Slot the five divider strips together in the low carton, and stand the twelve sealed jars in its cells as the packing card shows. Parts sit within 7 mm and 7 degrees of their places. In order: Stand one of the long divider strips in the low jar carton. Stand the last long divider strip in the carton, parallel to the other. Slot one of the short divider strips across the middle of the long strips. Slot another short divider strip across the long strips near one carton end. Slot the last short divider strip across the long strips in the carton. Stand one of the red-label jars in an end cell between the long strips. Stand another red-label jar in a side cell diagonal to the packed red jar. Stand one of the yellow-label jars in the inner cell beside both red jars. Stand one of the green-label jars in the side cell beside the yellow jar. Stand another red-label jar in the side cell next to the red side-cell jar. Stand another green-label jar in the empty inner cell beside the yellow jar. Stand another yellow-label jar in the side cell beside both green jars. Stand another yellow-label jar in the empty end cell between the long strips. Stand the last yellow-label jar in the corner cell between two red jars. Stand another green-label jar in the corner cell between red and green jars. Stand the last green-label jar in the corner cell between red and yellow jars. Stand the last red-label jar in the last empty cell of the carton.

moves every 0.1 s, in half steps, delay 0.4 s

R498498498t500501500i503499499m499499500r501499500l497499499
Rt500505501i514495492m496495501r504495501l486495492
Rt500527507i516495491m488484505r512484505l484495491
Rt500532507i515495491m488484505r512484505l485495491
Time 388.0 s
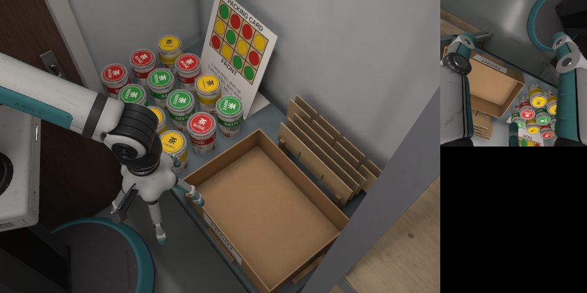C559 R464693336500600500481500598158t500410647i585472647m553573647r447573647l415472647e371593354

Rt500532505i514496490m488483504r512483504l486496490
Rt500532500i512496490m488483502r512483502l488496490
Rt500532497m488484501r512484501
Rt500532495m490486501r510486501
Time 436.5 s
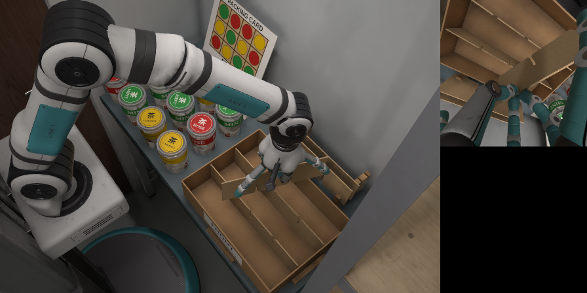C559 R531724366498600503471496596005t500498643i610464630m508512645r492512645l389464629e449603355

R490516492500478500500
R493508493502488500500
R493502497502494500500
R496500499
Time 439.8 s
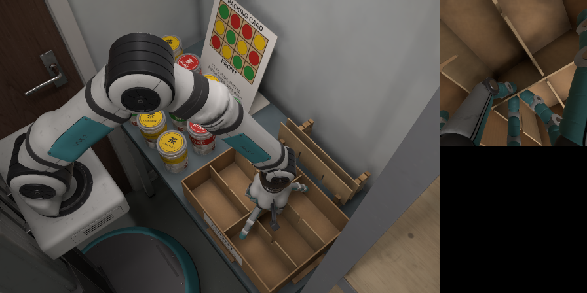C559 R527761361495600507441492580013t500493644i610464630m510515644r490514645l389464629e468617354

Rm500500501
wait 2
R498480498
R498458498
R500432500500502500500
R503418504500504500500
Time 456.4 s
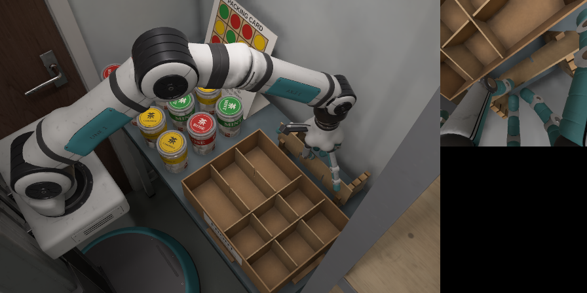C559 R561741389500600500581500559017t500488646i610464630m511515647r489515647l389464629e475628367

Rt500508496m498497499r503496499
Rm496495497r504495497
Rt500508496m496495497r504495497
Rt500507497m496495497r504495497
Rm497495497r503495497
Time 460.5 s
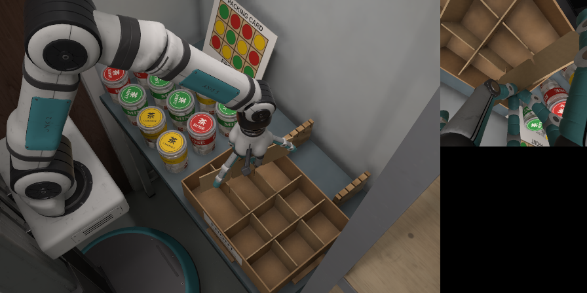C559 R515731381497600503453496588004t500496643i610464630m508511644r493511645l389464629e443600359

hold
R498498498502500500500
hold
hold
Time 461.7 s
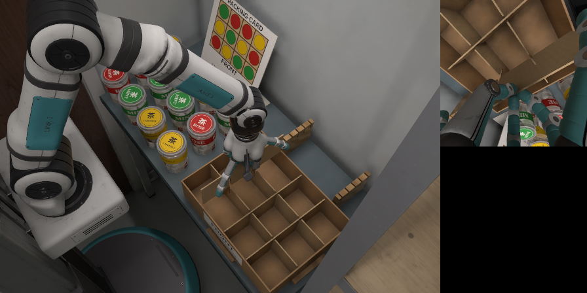C559 R513737380500600503441498581004t500496643i610464630m508511644r493511645l389464629e444601360

R498550498
R498550498500500500500
R500542498
R500534498
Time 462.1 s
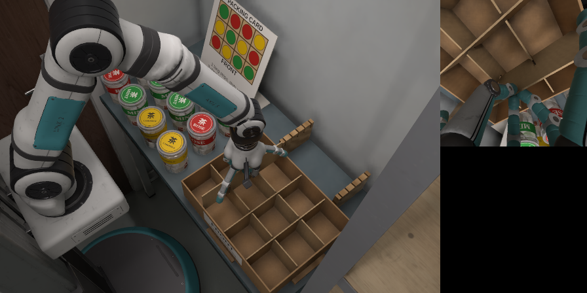C559 R513747381500600503441498581004t500496643i610464630m508511644r493511645l389464629e450604362

R498524498
R498516498
R498508498
hold
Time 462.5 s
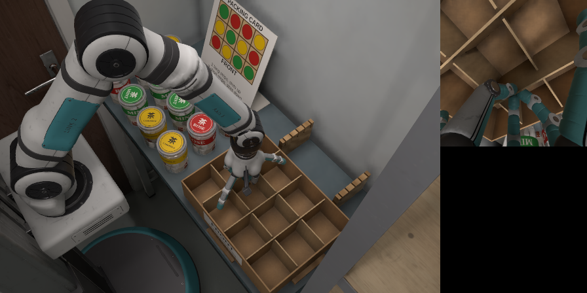C559 R513757381500600503441498581004t500496643i610464630m508511644r493511645l389464629e457610364

hold
Rt500497500m502502500r498502500
Rt500496500
Rt500496500m502502500r498502500
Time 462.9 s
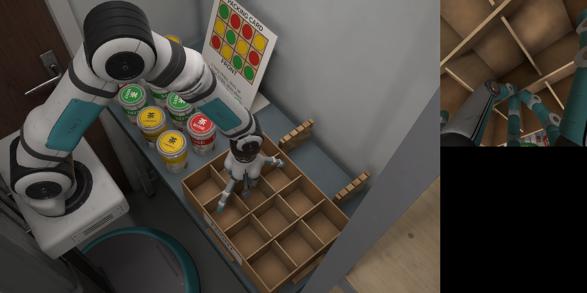C559 R513761380500600503441498581004t500496643i610464630m508511644r493511645l389464629e460612364

Rt500497500m502502500r498502500
Rt500498502m502503501r498503501
Rt500498503
Rt500498503m500501502
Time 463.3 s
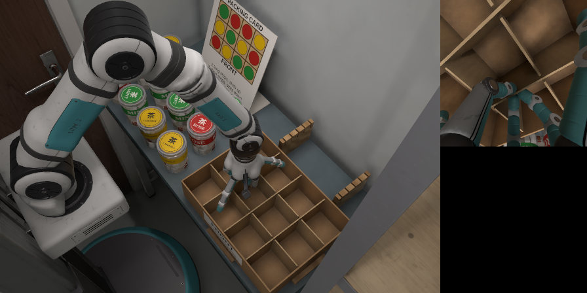C559 R513761380500600503441498581009t500493643i610464630m509512644r491512645l389464629e460612364

Rt500498501m500500501r500500501
Rr500500501
Rt500499500m500500501
hold
hold
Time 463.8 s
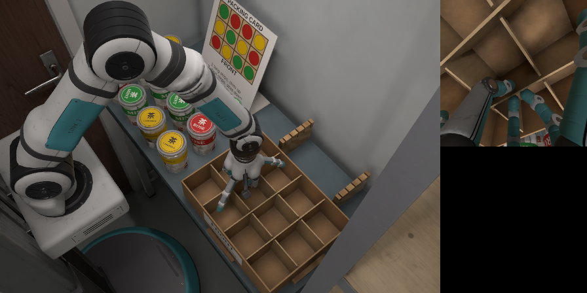C559 R513761380500600503441498581016t500489646i610464630m511515646r489515646l389464629e460612364

R500482498t500478501i440520519m511515500r489515500l561520520
R500462498t500472500i430523517m513518500r487518500l571523518
R498440498i440520512m514519500r486519500l561520512
R496428499t500480499i475508499m510514500r489515500l526509499
R494432503500502500500t500485500i498501498m508511500r491512500l502501498
R490444512500504500500t500486500i506498499m508510500r492510500l494498499
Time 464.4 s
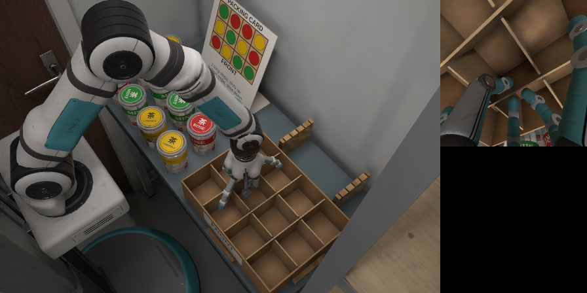C559 R513758380500600503441498581032t500479647i587472644m515520647r485520647l412471644e459611364

R478460533500512502500t500488500i509497500m507510500r493509500l491497500
R463472552498522502500i507498500r495507500l493498500
R450484569498530500500
R442490580498534500500r499502500
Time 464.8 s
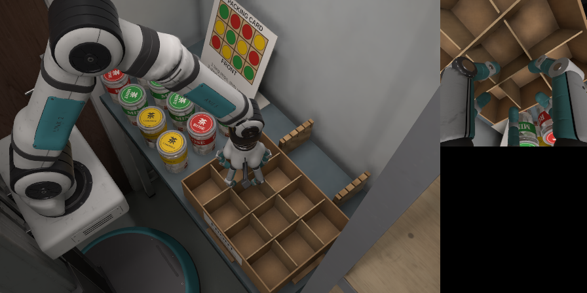C559 R512745381501600503442498581079t500452647i546485647m528538647r472539647l454485647e450604362

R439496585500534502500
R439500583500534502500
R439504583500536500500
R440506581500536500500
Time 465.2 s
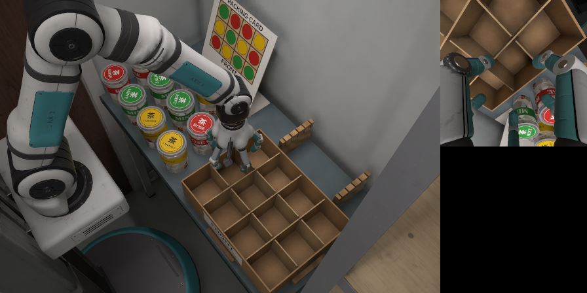C559 R504740393501600501457499590098t500443647i554483647m533546647r466546647l446483647e442601364

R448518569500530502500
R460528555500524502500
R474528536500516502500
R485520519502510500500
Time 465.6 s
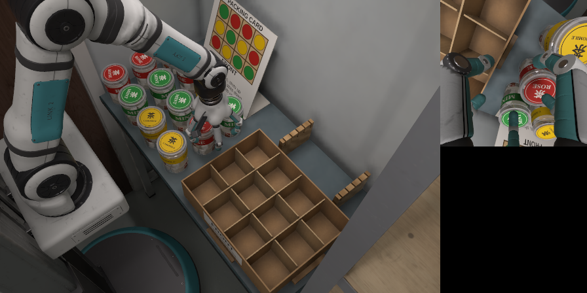C559 R490740411501600500482500598099t500443647i554483647m533546647r466546647l446483647e437600371

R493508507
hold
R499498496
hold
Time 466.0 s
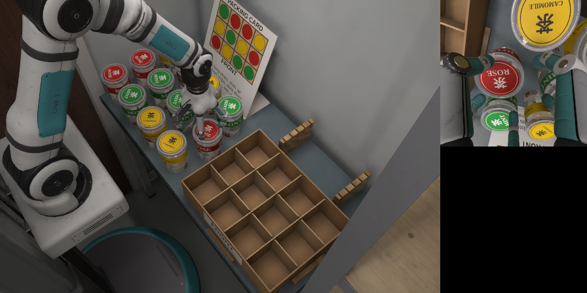C559 R483746422500600499497501600099t500443647i554483647m533546647r466546647l446483647e437602379

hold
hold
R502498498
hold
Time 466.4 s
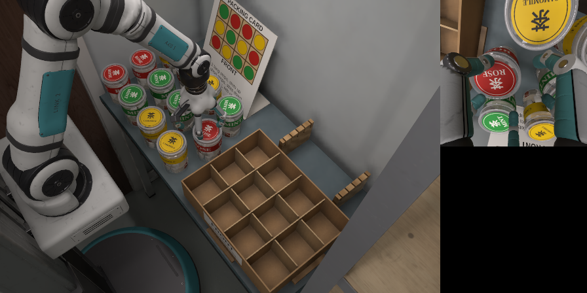C559 R482746423501600500498500600099t500443647i554483647m533546647r466546647l446483647e437603380

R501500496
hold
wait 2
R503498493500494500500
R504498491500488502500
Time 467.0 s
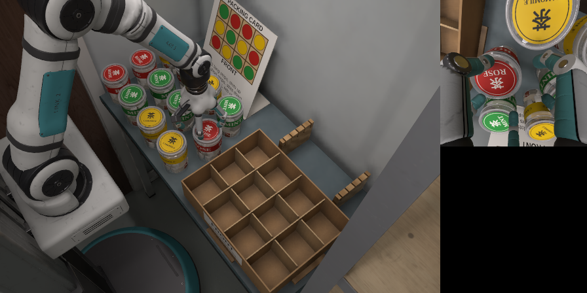C559 R482746423500600500498500600099t500443647i554483647m533546647r466546647l446483647e437603380

R506498489500486502500
R508498486500484500500
R508498486500482500500
R508498486500480500500
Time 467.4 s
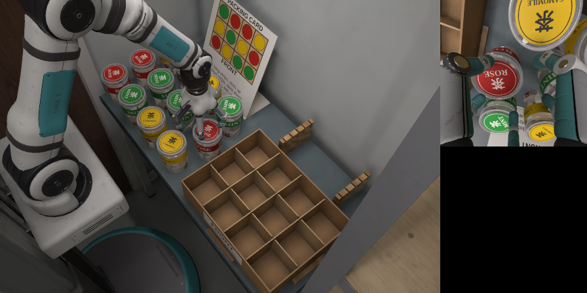C559 R483747422500600500495500600099t500443647i554483647m533546647r466546647l446483647e437603379

R508498486500482500500
R508498486500482500500
R508498486500482500500
R508498486500482500500
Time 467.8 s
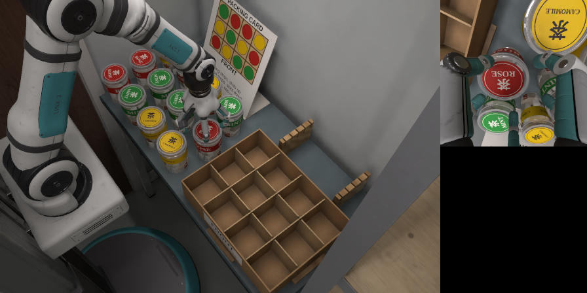C559 R484746420500600500483500599099t500443647i554483647m533546647r466546647l446483647e438603379

R506498487500484500500
R504498489500488500500
R503498493
hold
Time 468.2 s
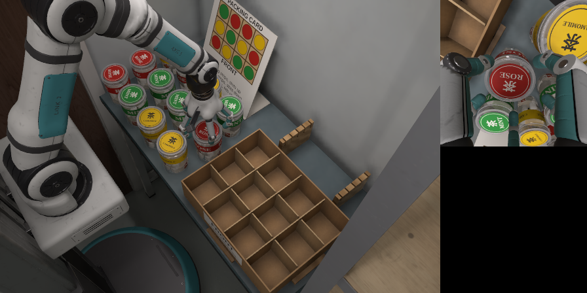C559 R486746418499600500470500595099t500443647i554483647m533546647r466546647l446483647e439603378

hold
hold
R500512498t500504500i497501500m498497500r502497500l503501500
R500524500502500498500t500505500i495501500m497496500r503496500l505501500
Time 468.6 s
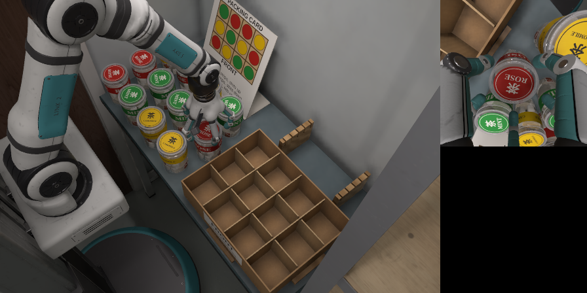C559 R487746416499600500463500593099t500443647i554483647m533546647r466546647l446483647e439603377

R500526500t500505500
R498518498t500505500i495501500m497496500r503496500l505501500
R498508498t500505500i495502500m497496500r503496500l505502500
R500498498t500505500i495502500m497496500r503496500l505502500
R500484498t500501500i499501500m499499500r503496500l505502500
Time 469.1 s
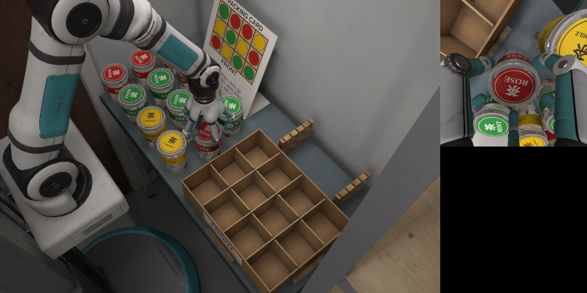C559 R487749417500600500463500593094t500445647i552483647m532545647r468545647l448483647e441604378

R499466496t500503499i496501499m497496499l504501499
R499440496t500507499i489503498m493490498r506491498l510503498
R499416496t500512497i483505496m490485496r509487496l515505496
R501404496i483506496m490485496r510486496l516505496
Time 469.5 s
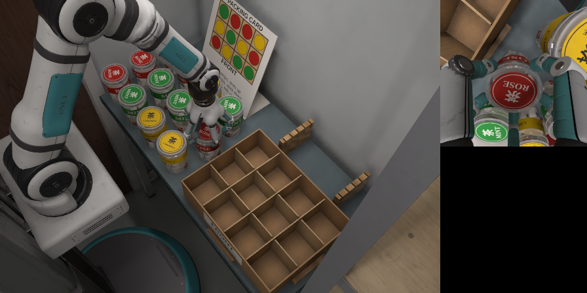C559 R487752417500600500463500593085t500450647i548484647m530541647r470541647l452484647e442605380

R506402489t500512497m490486496
R520412468
R536426446i484505496
R549440427
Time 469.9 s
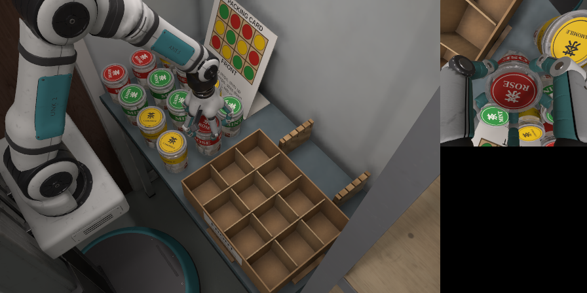C559 R487740417501600500463500593083t500451647i547484647m529540647r471540647l453485647e435600374

R556450418
R559464413
R560478411
R562490409
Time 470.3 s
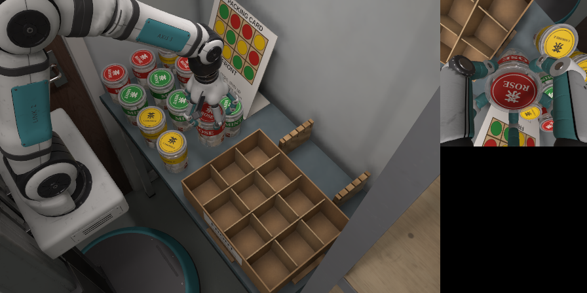C559 R491722411501600500463500593082t500451646i547485647m529540647r471540646l454485647e426595364

R563498406
R563500406
R564500408
R562500409
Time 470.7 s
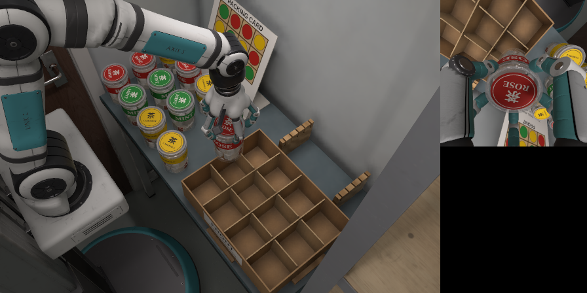C559 R504714394500600501463499593082t500451646i547485647m529540647r471540646l454485647e426595359

R561502407
R561500407
R562500409
R562500409
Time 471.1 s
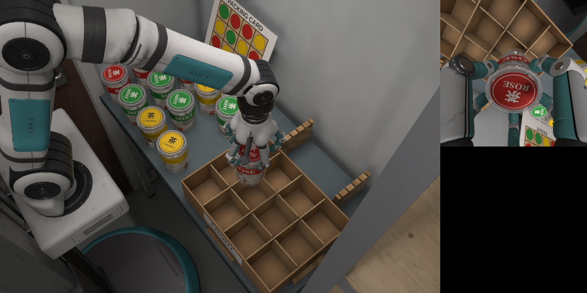C559 R518713374500600501463499593082t500451646i547485647m529540647r471540646l454485647e434596356

R560500411
R554498418
R546498430
R533498449
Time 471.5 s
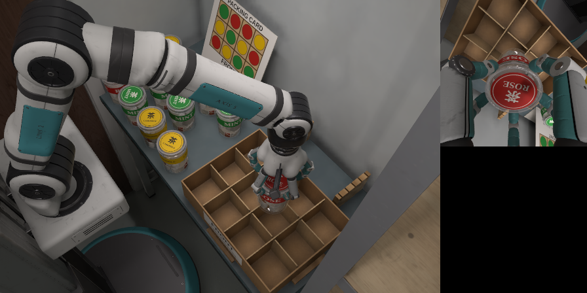C559 R532714355500600501463499593082t500451646i547485647m529540647r471540646l454485647e444600351

R520498468
R508496486
R499498496
hold
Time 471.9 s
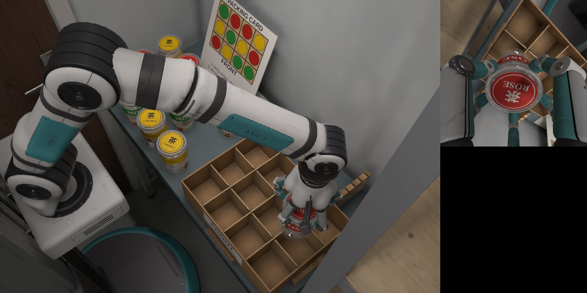C559 R545714338500600501463499593082t500451646i547485647m529540647r471540646l454485647e454606346

hold
hold
hold
R496496503
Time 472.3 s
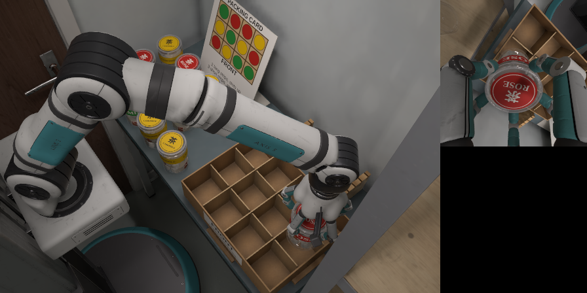C559 R548714333500600501463499593082t500451646i547485647m529540647r471540646l454485647e456607344

R494496503
hold
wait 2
R498514498
R498530498
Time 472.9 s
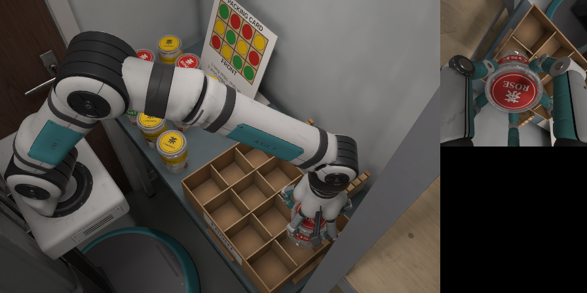C559 R547714334500600500463500593082t500451646i547485647m529540647r471540646l454485647e456607344

R498544498
R498550498
R498550498
R498546498
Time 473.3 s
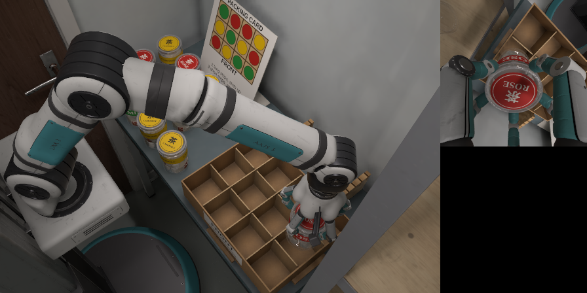C559 R547716334500600500463500593082t500451646i547485647m529540647r471540646l454485647e456607344

R496552499
R496560501
R498570500
R498572500
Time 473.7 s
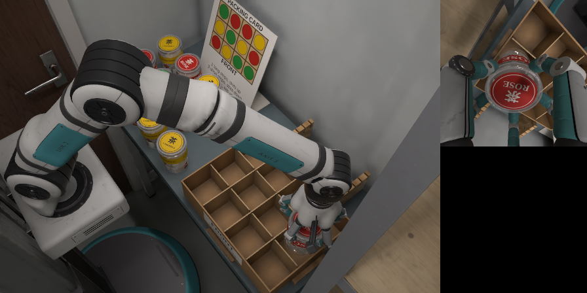C559 R548727334500600500463500593082t500451646i547485647m529540647r471540646l454485647e460611344

R496560499
R496542499
R498528500
R498518500
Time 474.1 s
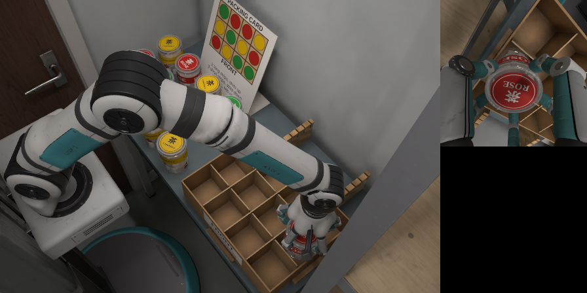C559 R548741334500600500463500593082t500451646i547485647m529540647r471540646l454485647e466615343

R498508500
hold
hold
Rt500506499i492503498m495493498r505493498l508502498
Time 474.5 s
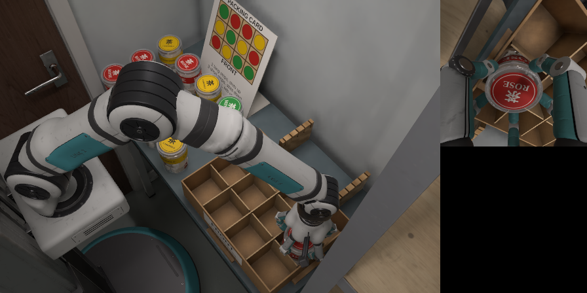C559 R548750334500600500463500593082t500451646i547485647m529540647r471540646l454485647e471620342

Rt500500501i499500500m500500501r500500501l501500500
R496500501500498500500t500499500i501500500m500501500r500501500l499500500
Rr500501500
Rt500499499i501500500m500500499r500500499l499500500
R496498499m501501500r499501500
R496482499t500495500i505498500m503504500r497504500l495498500
R496464501t500493500i506498500m505506500r495506500l492497500
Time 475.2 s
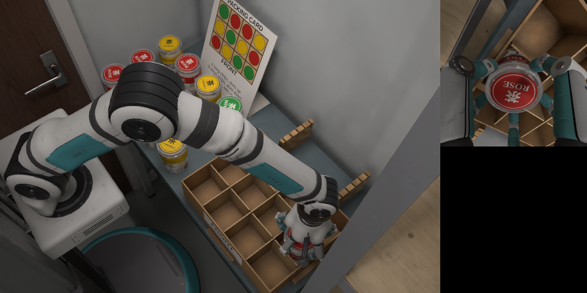C559 R548751334500600500463500593085t500450647i548484647m530541647r470541647l453484647e471621342

R492454512500502500500m504504500r497505500l493498500
R485456527500504500500t500497500m502502500l497499500
R472464554500508500500r500501500
R460472577500510500500
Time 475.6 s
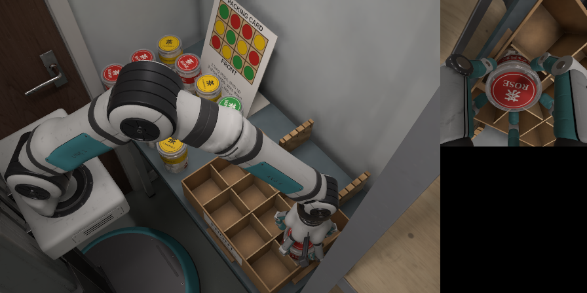C559 R547749334500600500462500593091t500447646i551484647m531543647r469543647l450484647e471620342

R453482593500512500500
R449492597500512500500
R448498600502514500500
R448500600502514500500
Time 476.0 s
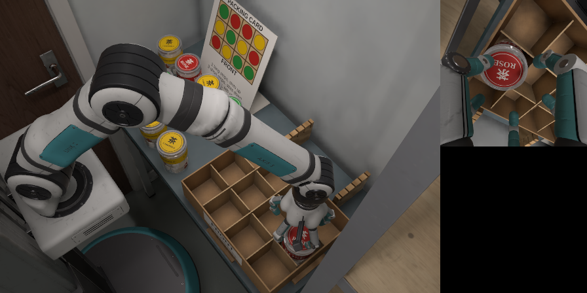C559 R544742339500600500465500594099t500442646i554482647m534546647r467547647l445482647e465614345

R448500600502512500500
R448498600500512502500
R450498601500512502500
R450500601502512500500
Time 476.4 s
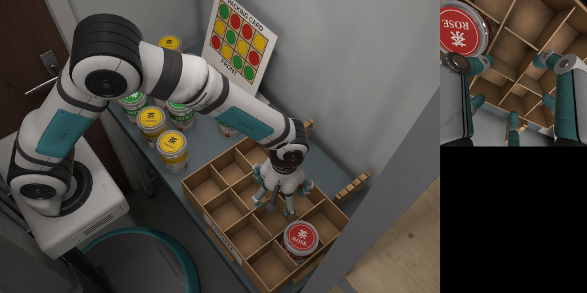C559 R532740363501600500476500597099t500442646i554482647m534546647r467547647l445482647e458609354

R448500600502514500500
R449498597502514502500
R449498597502512502500
R449500597500512500500
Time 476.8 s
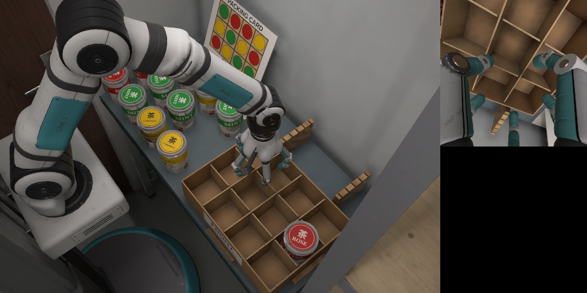C559 R522740384501600500485501599099t500442646i554482647m534546647r467547647l445482647e452606362

R450500599500512500500
R450500599502512502500
R449500597502514502500
R449500597502514500500
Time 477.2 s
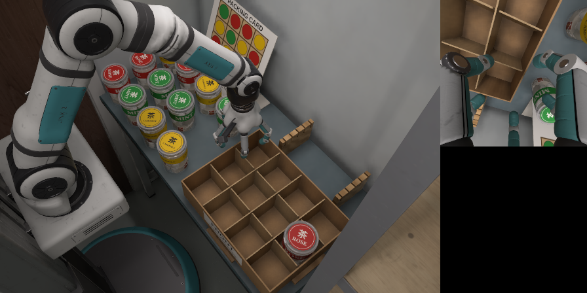C559 R510740406501600500494500600099t500442646i554482647m534546647r467547647l445482647e447605370

R450500599502512500500
R450498599502512502500
R451498597502512502500
R451500597502512500500
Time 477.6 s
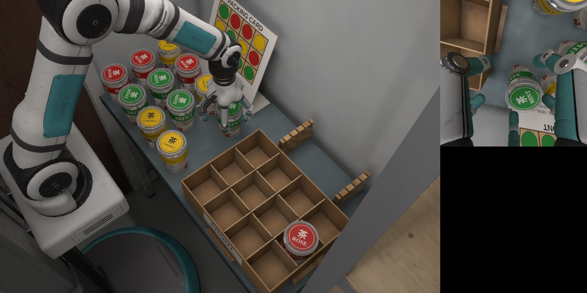C559 R499740427501600499505500600099t500442646i554482647m534546647r467547647l445482647e444606379

R449498597502512500500
R449498597500514502500
R449500597500514502500
R451502595502512500500
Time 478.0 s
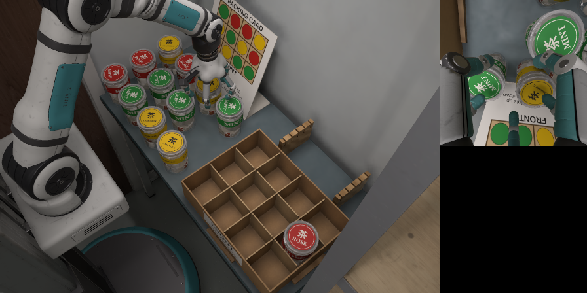C559 R488740449501600500514500599099t500442646i554482647m534546647r467547647l445482647e440609389

R457512586502510500500
R464524568502508502500
R476528545502506502500
R486520525502504500500
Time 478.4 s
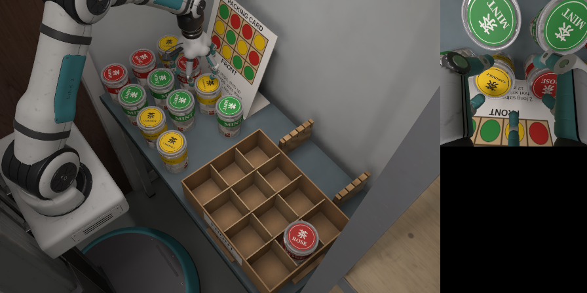C559 R477741470500600499524501597099t500442646i555482647m534546647r467547647l445482647e437614400

R494510509
R498502500
hold
hold
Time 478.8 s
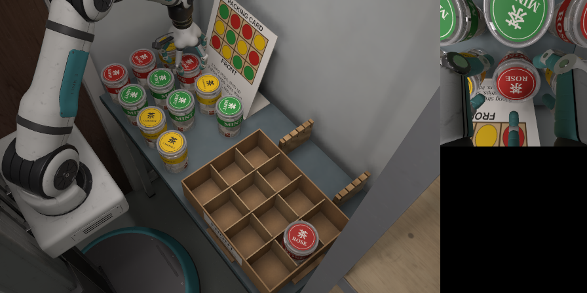C559 R470746484500600499529500596099t500442646i555482647m534546647r467547647l445482647e435621409

hold
hold
R501498496
R501498494
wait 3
